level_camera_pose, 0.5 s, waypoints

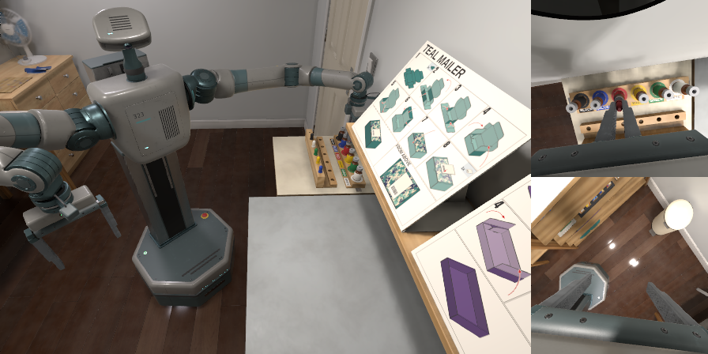R -455 620 430, 0 100 0, -73 0 -68, 128. L 388 736 1112, 0 100 0, 3 0 -100, 14. Base. Camera 856, 0 66 75, 100 0 0
R386655357500600500427500432128 L597684528500600500503500400014 B500500500

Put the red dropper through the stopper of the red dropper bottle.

L597687528500600500503500400012
